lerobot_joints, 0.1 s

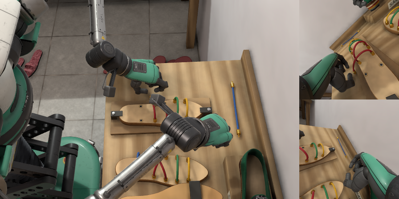R joints 127 43 -106 87 104 -55 6, 626 -127 994, 0 0 -100, 80 60 0, 8, tips 18 31 106, 18 63 108, 6 43 74, -10 40 66, -22 39 59. L joints 119 43 -104 130 53 -83 92, 488 80 910, 12 6 -99, -99 -3 -12, 7, tips 18 -31 106, 18 -64 108, 6 -44 74, -10 -40 66, -22 -39 59. Torso joints 169. Base. Camera 511 -521 1813, -3 54 -84, 100 0 -3
{"right_j1.pos": 127.3, "right_j2.pos": 42.9, "right_j3.pos": -106.0, "right_j4.pos": 87.0, "right_j5.pos": 103.7, "right_j6.pos": -55.3, "right_j7.pos": 6.4, "right_grip.pos": 8, "right_thumb_x.pos": 17.6, "right_thumb_y.pos": 30.6, "right_thumb_z.pos": 106.2, "right_index_x.pos": 17.9, "right_index_y.pos": 63.4, "right_index_z.pos": 108.0, "right_middle_x.pos": 6.5, "right_middle_y.pos": 43.4, "right_middle_z.pos": 74.2, "right_ring_x.pos": -9.7, "right_ring_y.pos": 39.9, "right_ring_z.pos": 65.6, "right_little_x.pos": -21.6, "right_little_y.pos": 39.1, "right_little_z.pos": 59.1, "left_j1.pos": 119.5, "left_j2.pos": 43.2, "left_j3.pos": -103.6, "left_j4.pos": 129.5, "left_j5.pos": 53.5, "left_j6.pos": -83.2, "left_j7.pos": 91.8, "left_grip.pos": 8, "left_thumb_x.pos": 17.6, "left_thumb_y.pos": -31.3, "left_thumb_z.pos": 106.0, "left_index_x.pos": 17.6, "left_index_y.pos": -63.9, "left_index_z.pos": 108.2, "left_middle_x.pos": 6.5, "left_middle_y.pos": -43.6, "left_middle_z.pos": 74.2, "left_ring_x.pos": -10.2, "left_ring_y.pos": -40.1, "left_ring_z.pos": 66.3, "left_little_x.pos": -21.6, "left_little_y.pos": -38.9, "left_little_z.pos": 59.4, "t1.pos": 169.4, "forward.pos": 0.0, "left.pos": 0.0, "turn_left.pos": 0.0}

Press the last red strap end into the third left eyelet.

{"right_j1.pos": 127.3, "right_j2.pos": 42.8, "right_j3.pos": -106.0, "right_j4.pos": 87.0, "right_j5.pos": 103.7, "right_j6.pos": -55.3, "right_j7.pos": 6.4, "right_grip.pos": 8, "right_thumb_x.pos": 16.9, "right_thumb_y.pos": 30.4, "right_thumb_z.pos": 106.4, "right_index_x.pos": 17.9, "right_index_y.pos": 63.2, "right_index_z.pos": 108.0, "right_middle_x.pos": 6.5, "right_middle_y.pos": 43.4, "right_middle_z.pos": 74.4, "right_ring_x.pos": -9.8, "right_ring_y.pos": 40.0, "right_ring_z.pos": 65.7, "right_little_x.pos": -21.2, "right_little_y.pos": 39.6, "right_little_z.pos": 58.8, "left_j1.pos": 118.3, "left_j2.pos": 41.2, "left_j3.pos": -103.9, "left_j4.pos": 128.8, "left_j5.pos": 52.4, "left_j6.pos": -83.6, "left_j7.pos": 93.3, "left_grip.pos": 8, "left_thumb_x.pos": 17.4, "left_thumb_y.pos": -30.8, "left_thumb_z.pos": 105.9, "left_index_x.pos": 17.6, "left_index_y.pos": -63.5, "left_index_z.pos": 108.0, "left_middle_x.pos": 6.5, "left_middle_y.pos": -43.6, "left_middle_z.pos": 74.3, "left_ring_x.pos": -10.4, "left_ring_y.pos": -40.3, "left_ring_z.pos": 65.6, "left_little_x.pos": -21.3, "left_little_y.pos": -38.8, "left_little_z.pos": 59.5, "t1.pos": 169.4, "forward.pos": 0.0, "left.pos": 0.1, "turn_left.pos": 0.0}
